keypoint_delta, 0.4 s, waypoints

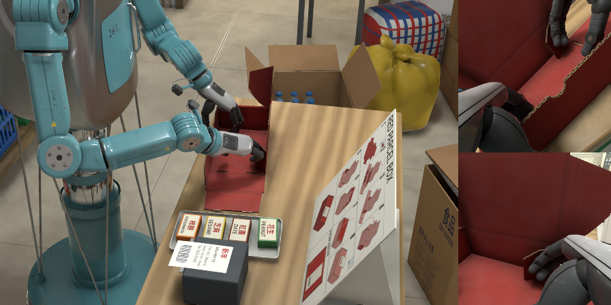R 24 979 1469, 7 77 64, 99 0 -11, 51, tips 15 14 125, 21 79 125, 4 80 125. L -26 1000 1611, -7 100 1, -99 -7 15, 47, tips 15 -16 125, 22 -77 126, 4 -78 125. Base. Camera 1020, 0 55 83, 100 0 0

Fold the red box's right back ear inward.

R503501499496500499505500499t500500500i499502500m500500500 L503511499484497505501503502t500500500i502486501m500496501
